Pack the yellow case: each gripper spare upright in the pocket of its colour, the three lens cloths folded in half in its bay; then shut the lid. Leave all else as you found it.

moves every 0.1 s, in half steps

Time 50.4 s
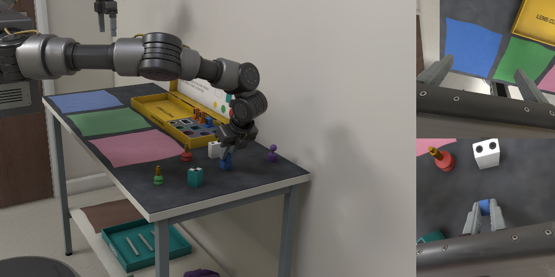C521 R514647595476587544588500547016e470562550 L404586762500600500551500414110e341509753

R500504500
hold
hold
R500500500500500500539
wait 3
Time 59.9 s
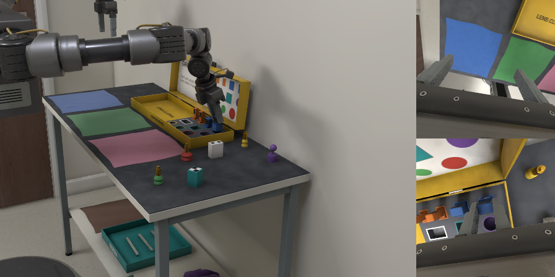C521 R512640659530594516548500412025e472562591 L404586762500600500551500414110e341509753

R500514498500502500500
R500518498
R500516500
R500516500
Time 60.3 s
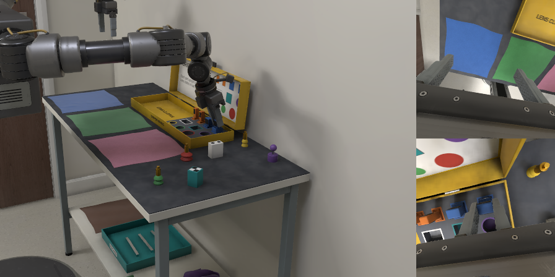C521 R512643658530594516547500412025e472565591 L404586762500600500551500414110e341509753

R500516500
R500514500
R498508500
hold
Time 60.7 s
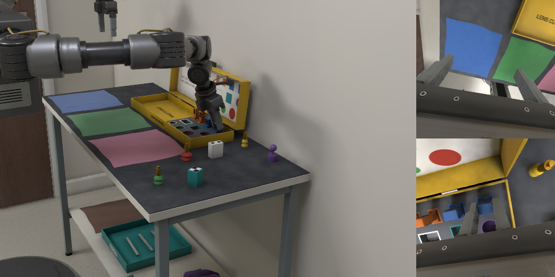C521 R512646658530594516547500412025e472566592 L404586762500600500551500414110e341509753

R500500500
hold
R500500500
hold
R498500500500500500511
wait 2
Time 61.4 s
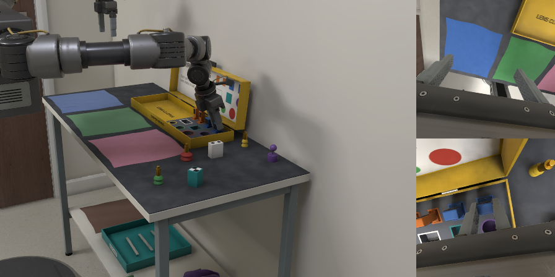C521 R512646658530594516547500412025e472566591 L404586762500600500551500414110e341509753

R500500500
hold
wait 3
R500492500
R500482500
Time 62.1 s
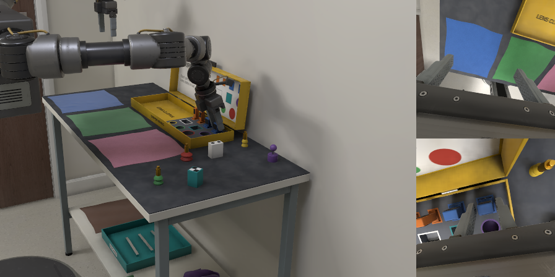C521 R512646658530594516547500412036e472566592 L404586762500600500551500414110e341509753

R500466500
R502456496
R509454485
R518462469502500498503
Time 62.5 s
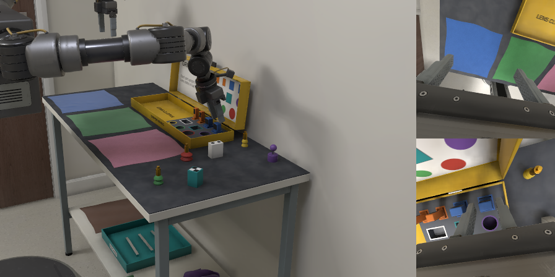C521 R512638657530594516547500412036e472562590 L404586762500600500551500414110e341509753

R529478448502500496500e505484446
R538490430502500494500e506490434
R543498420504500494500e505498422
R545500417504500494500
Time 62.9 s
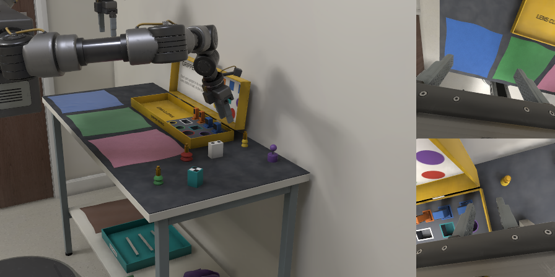C521 R519635645533593518547500412039e473560577 L404586762500600500551500414110e342509754

R549500417504500494500
R553502419502500494500
R559502427
R566502434
